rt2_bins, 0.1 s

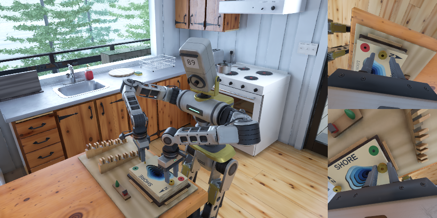R 429 -49 102, 0 0 -100, -26 -97 0, 27. L 414 159 104, -1 0 -100, 100 9 -1, 42. Base. Camera 927 770 802, -56 -71 -42, -77 63 -3

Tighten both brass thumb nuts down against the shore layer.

0 125 129 126 128 128 128 255 128 128 125 128 128 128 158 128 128 128
